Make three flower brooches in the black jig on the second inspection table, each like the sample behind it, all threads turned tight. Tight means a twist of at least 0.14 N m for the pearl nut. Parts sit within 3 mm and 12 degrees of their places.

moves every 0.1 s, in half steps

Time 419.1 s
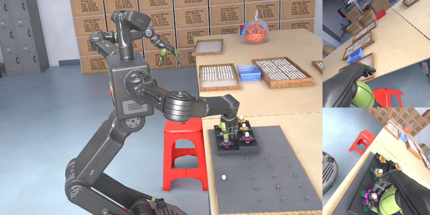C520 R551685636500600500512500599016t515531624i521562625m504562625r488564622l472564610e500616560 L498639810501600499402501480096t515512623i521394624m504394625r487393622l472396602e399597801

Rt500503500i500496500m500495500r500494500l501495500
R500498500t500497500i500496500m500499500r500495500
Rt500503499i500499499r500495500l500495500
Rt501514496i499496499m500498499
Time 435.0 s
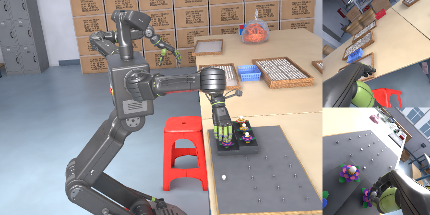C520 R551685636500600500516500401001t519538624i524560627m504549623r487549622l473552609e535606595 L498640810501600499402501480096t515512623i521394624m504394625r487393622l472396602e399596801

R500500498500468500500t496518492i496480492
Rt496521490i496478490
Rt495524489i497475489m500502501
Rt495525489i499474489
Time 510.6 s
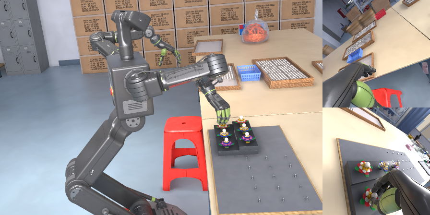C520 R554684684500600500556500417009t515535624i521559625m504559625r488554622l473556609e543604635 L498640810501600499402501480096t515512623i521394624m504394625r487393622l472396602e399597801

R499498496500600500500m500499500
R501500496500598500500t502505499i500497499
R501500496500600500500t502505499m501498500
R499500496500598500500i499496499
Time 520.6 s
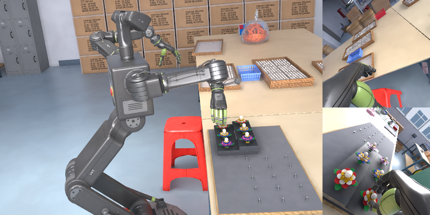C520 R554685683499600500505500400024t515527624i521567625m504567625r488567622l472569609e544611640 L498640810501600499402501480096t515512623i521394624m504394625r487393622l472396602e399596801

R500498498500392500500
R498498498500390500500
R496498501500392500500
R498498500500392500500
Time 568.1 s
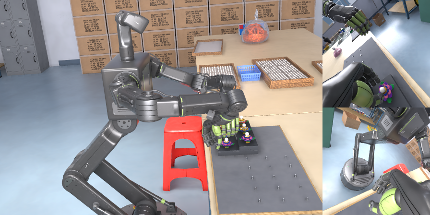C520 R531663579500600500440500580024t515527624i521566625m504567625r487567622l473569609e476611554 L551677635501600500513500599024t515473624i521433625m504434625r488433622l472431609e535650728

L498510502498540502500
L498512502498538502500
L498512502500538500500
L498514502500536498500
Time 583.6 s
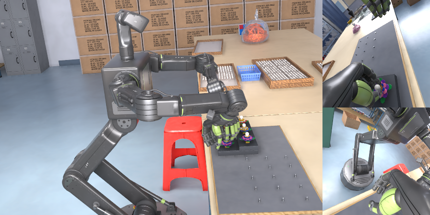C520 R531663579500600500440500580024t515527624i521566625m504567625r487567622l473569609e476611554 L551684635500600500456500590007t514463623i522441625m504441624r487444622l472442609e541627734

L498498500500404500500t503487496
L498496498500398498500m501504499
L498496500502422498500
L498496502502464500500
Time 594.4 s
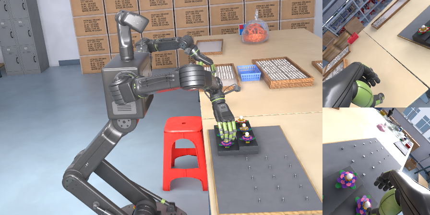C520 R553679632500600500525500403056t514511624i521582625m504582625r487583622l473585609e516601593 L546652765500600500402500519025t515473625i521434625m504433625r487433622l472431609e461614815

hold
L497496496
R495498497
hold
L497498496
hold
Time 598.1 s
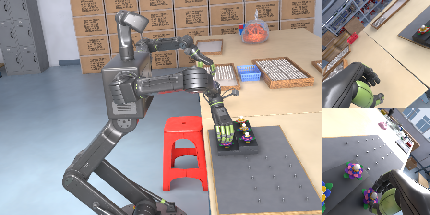C520 R552685637500600500525500403028t515525624i521569625m504568625r487568622l472570609e519605597 L546652765500600500402500519025t515473625i521434625m504433625r487433622l472431609e462614815

Rt500502499i500499500m500499500
Rt500506498i499496499m500497499
Rt500501500i499500500m500499500
Rt500497500i500501500m500501500
R499500496t500501500i500500501m500500501
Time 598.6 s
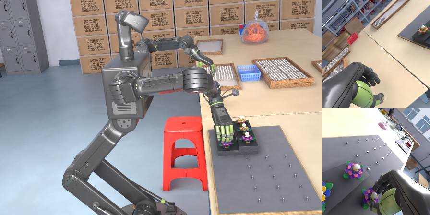C520 R552685637500600500525500403025t515527624i521567625m504567625r487567622l472569609e519605597 L546652765500600500402500520025t515473625i521434625m504433625r487433622l472431609e462614815

Rt500503500i500497500m500496500r500495500l500495500
Rt500509501i500490500
Ri500495500m500495500r500494500l500495500
Rt500503500i500495500m500495500r500495500l500495500
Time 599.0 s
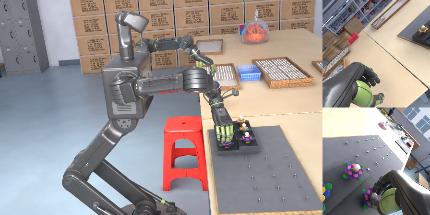C520 R552685636500600500525500403013t515533625i521561625m504563625r487562622l472564609e519605597 L546652765500600500402500519025t515473625i521434625m504433625r487433622l472431609e462614815

Ri500497500m500495500
Rt500503499i500498500m500500499r500496500l500495500
R498498498500506498500t500506498i500498499
R498498498500544498500t500505499i500499499
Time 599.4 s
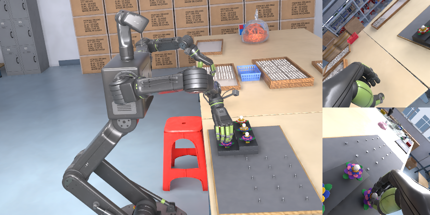C520 R552685636500600500523500403010t515535624i521560626m504560624r487557622l472559609e519605597 L546652765500600500402500519025t515473625i521434625m504433625r487433622l472431609e462614815

R497500496500584500500i500498499r500498500e515514534
R497500496500600502500t501502500i500497499m500499500e514504538
R500498498500604500500
R497498496500604500500t502504499
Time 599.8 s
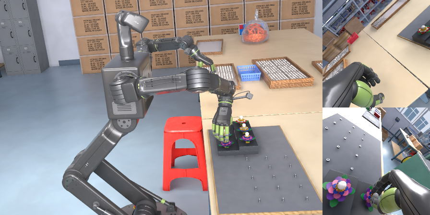C520 R552685636500600500454500411009t515536624i521558625m504561625r487555622l472558609e522608604 L546652765500600500402500519025t515473625i521434625m504433625r487433622l472431609e462614815

R495500497502602500500t501504499
R497500496502604498500t501505499m500498499e498520488
R497500496500602500500i500499500m500497499
R496500499500602500500
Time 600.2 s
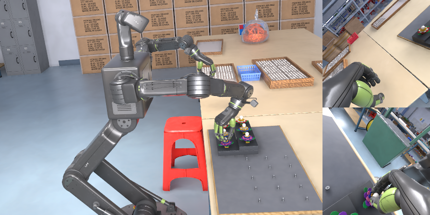C520 R552685636500600500405500470008t515537624i521558625m504562625r487555622l472558609e521613602 L546652764500600500402500519025t515473625i521434625m504433625r487433622l472431609e462614815

R496500499500604500500i500498500l500499500
R496500499500604498500m501497499
R495500497502604498500
R496500499502604500500t500505498m500497499r500499500
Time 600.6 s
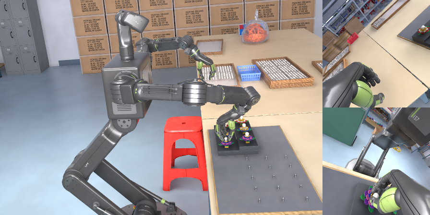C520 R551685636501600500412501547008t516537624i521557625m504561625r487555622l472557609e516616589 L546652764500600500402500519025t515473625i521434625m504433625r487433622l472431609e462614815

R496500499502604500500
R496500501500604500500
R498500500500596500500t500504499
R498498500502560498500t500501500i500499500m500499500
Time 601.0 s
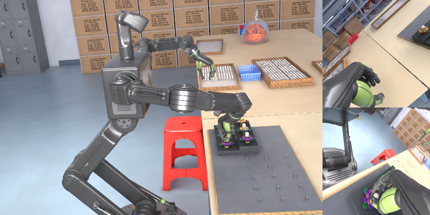C520 R551685636499600499469500595007t516537624i521557625m504561625r487554622l472557609e504614573 L546652764500600500402500519025t515473625i521434625m504433625r487433622l472431609e462614815

Rt500499500i500501500m500501500r500502500l500501500
R500500498t500497500i500504500m500503500r500504500l500504500
R500500498500500500500t500495500i500506500m500505500r500506500l500506500
Rt500492500i500508500m500507500r500508499l499511500
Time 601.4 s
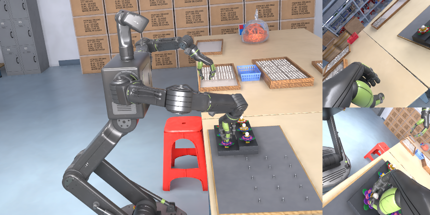C520 R551685636500600500478500598014t515533624i521561625m504564625r487558622l472560609e502614571 L546652765500600500402500519025t515473625i521434625m504433625r487433622l472431609e462614815

Rm500502500r500508500l500508500
Rr500507500l501506500
R498498498500492500500l501502500
R498500498500460500500
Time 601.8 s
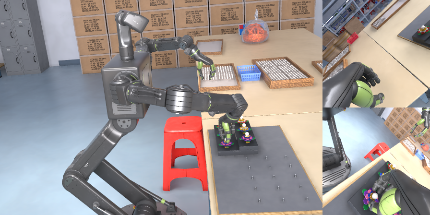C520 R551685636500600500476500597024t515527624i521566625m504566625r487567622l473569609e502614571 L546652764500600500402500519025t515473625i521434625m504433625r487433622l472431609e462614815

R500500498500424500500
R502498498500408500500
R500498500500404500500
R500498500498404500500
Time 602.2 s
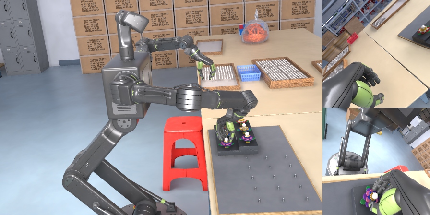C520 R551685636501600501423500564024t515527624i521566625m504566625r487567622l473569609e513617584 L546652765500600500402500519025t515473625i521434625m504433625r487433622l472431609e462614815

R500498498498404500500
R498496498498404500500
R500498498498410500500
R500498498498444500500
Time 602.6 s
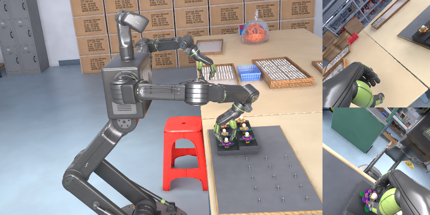C520 R551685636500600501400500499024t515527624i521566625m504566625r487567622l473569609e520617597 L546652765500600500402500519025t515473625i521434625m504433625r487433622l472431609e462614815

hold
hold
R500496498500500500500
R500494500t500505500i500495500m500495500r500494500l500495500
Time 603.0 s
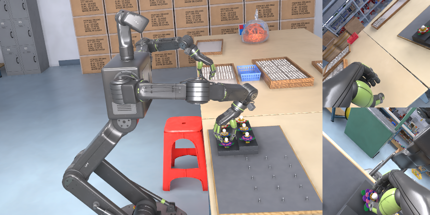C520 R552685636500600500401500490024t515527624i521566625m504566625r487567622l473569609e520617598 L546652764500600500402500519025t515473625i521434625m504433625r487433622l472431609e462614815

R500494502t500502500i500498500m500501500
Rt500508498i499497499m501499499l500495500
Rt500503500i500496500m500496500r500495500l500495500
Ri500497501m500496501r500495500l500495500
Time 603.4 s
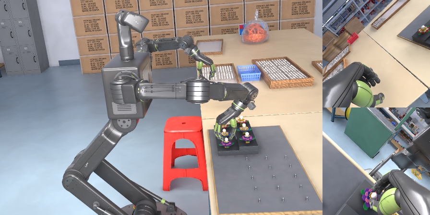C520 R552685636500600500401500490015t515533623i521562625m504564624r487561622l472563609e520617599 L546652765500600500402500519025t515473625i521434625m504433625r487433622l472431609e462614815

Rm500497501
Rt500502501i500496500m500496500
Rm500496500
Rt500504500i500498499
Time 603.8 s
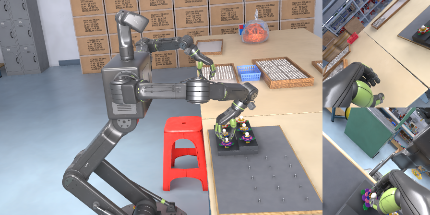C520 R552685636500600500401500490010t515533625i521559626m504558625r487557622l472559609e520616599 L546652765500600500402500519025t515473625i521434625m504433625r487433622l472431609e462614815

Rt500505498i500496498m500500499r500496500l500496500
Rt501512496i499492498m500498499
Rt501512495i499492497m500498498
Rt502513495i499491497m500497498
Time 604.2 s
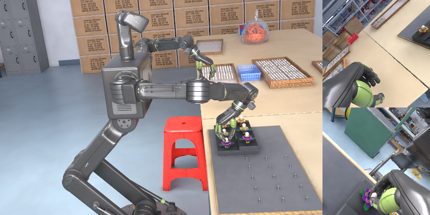C520 R552685636500600500401500490007t515536624i521559626m504558625r487553622l472556609e520617599 L546652765500600500402500519025t515473625i521434625m504433625r487433622l472431609e462614815

Rt502512496
R498498498500508500500t502512496i499490497m501496499l500499500e500496500
R497498496500544500500e491500479
R497498494500584498500
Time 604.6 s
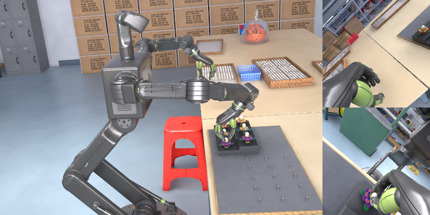C520 R552685636500600500400500504007t515536623i521558626m504558625r487553622l472555609e520616597 L546652765500600500402500519025t515473625i521434625m504433625r487433622l472431609e462614815

R497500494502604498500t502514495i500489496
R497500494502606500500t503516495m500495498
R495500495502608500500t503518494i499488496e450494421
R495500497500608500500t503518493
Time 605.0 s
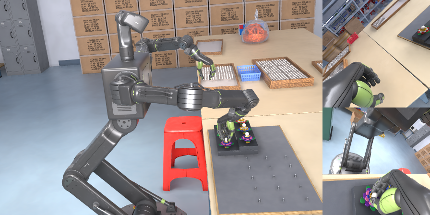C520 R551685636500600500433500574006t514537623i522558625m504558625r487553622l472554609e511617581 L546652764500600500402500520025t515473625i521434625m504433625r487433622l472431609e462614815

R495500497500608500500t503517494
R493500497502596498500t503514495
R495498497502536498500t503513496i500489496
R497500496502476500500t502509497i500492498m500497499
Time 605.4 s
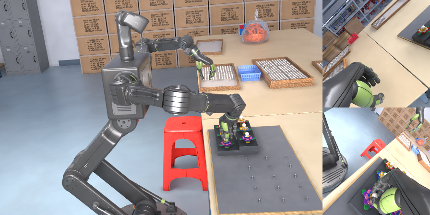C520 R551684635500600500485500599006t515537624i521558626m504558625r487553622l472554609e500614569 L546652764500600500402500520025t515473625i521434625m504433625r487433622l472431609e462614815

R502500498500468500500t501504499i500498499m500499500
R500500500500486500500t499499500i499501500m500502500r500501500l500501500
Rt499497500i499503500m500504500r500504500l500504500
Rt499495500i499505500m500505500r500506500l500506500
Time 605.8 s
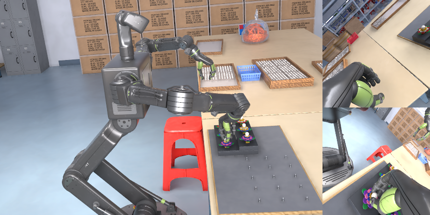C520 R551685635500600500471500596010t515535624i521560626m504560625r487554622l472556609e503615572 L546652765500600500402500519025t515473625i521434625m504433625r487433622l472431609e462614815

Rt500492500i500508499m500508500r500513500l500512500
Rt500494500i500506499
Ri500503499m500503500l500508500
R500498498500494500500
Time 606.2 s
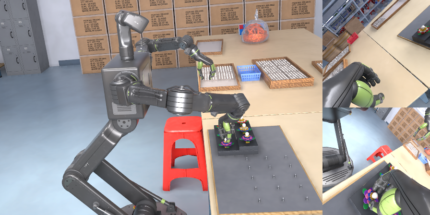C520 R551685635500600500471500596024t514528624i521567625m504567625r487567622l472567609e503615572 L546652764500600500402500519025t515473625i521434625m504433625r487433622l472431609e462614815

R500498498500462500500i500499500
R500498500500428500500
R502498502500412500500
R502498502500408500500e551500573
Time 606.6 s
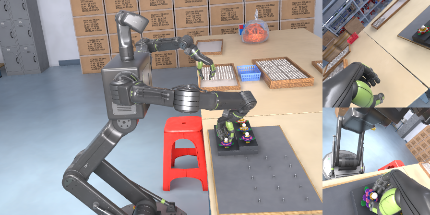C520 R551685635500600500432500573024t515527624i521566625m504567625r487567622l472569609e511617581 L546652764500600500402500519025t515473625i521434625m504433625r487433622l472431609e462614815

R500498500498410500500 Le504504499
R500498500498408500500
R498498500500410500500
R498498502500414500500
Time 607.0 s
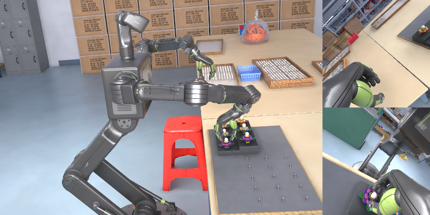C520 R552685636500600501401500513024t515527624i521566625m504567625r487567622l472569609e519617595 L546652765500600500402500519025t515473625i521434625m504433625r487433622l472431609e462615815

R498498500498446500500
hold
hold
hold
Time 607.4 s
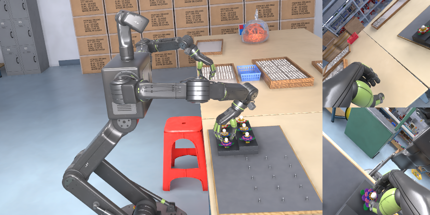C520 R552685636500600500401500490024t515527624i521566625m504567625r487567622l472569609e520616599 L546652765500600500402500519025t515473625i521434625m504433625r487433622l472431609e462615815

hold
Rt500505500i500495500m500494500r500494500l500495500
Rt501502500i500498500m501500500r500495500
Rt501508498i500496499m501498499r500495500l500495500
